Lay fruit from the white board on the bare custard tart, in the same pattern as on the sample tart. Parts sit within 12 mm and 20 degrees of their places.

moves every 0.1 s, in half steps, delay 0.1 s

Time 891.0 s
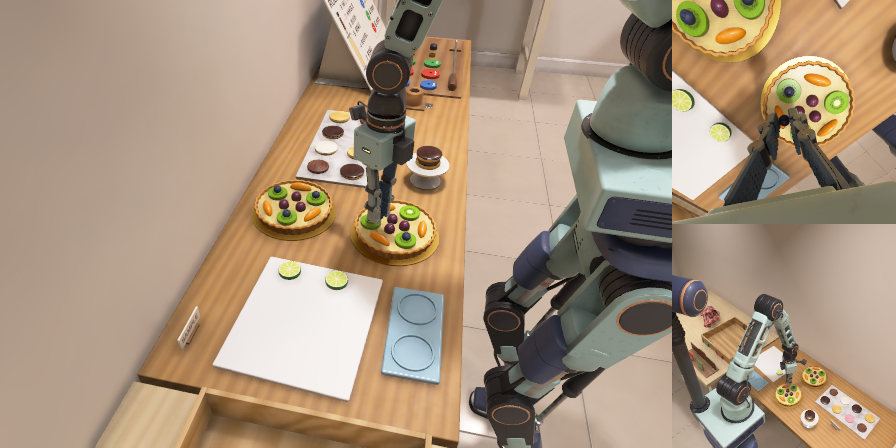C541 R529646435500600500568500574017e562496428

R565502554499500498500
R554502545
R541504534
R527504522
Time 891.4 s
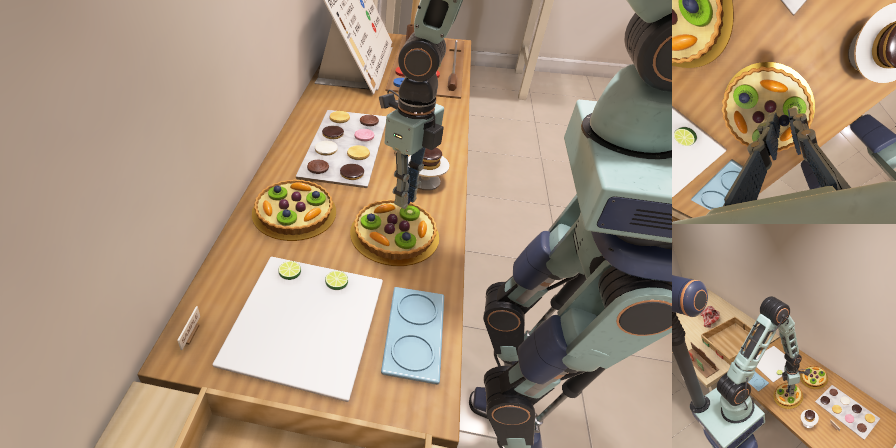C541 R541647446500600500568500573017e566494437

R513502510
hold
hold
hold
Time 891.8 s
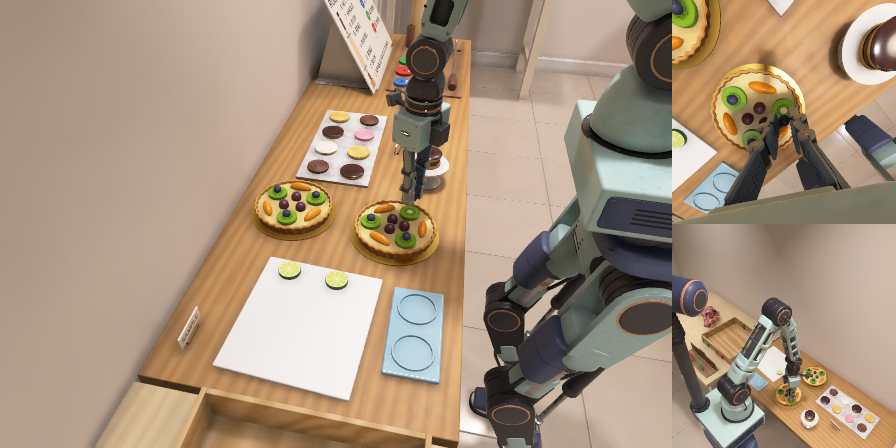C541 R542647447500600500568500574017e566494438

hold
R498514501
R500530503
R500532503
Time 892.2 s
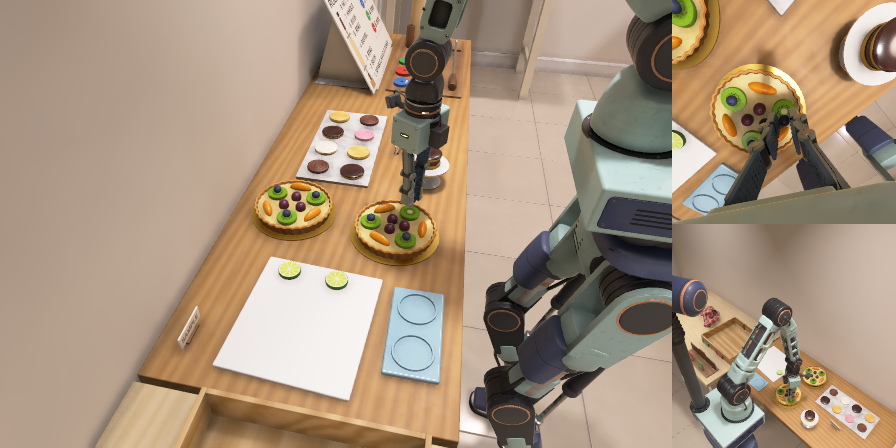C541 R542650447500600500568500574017e564496439

R500524500
R500516500
R502510499500500500505
hold
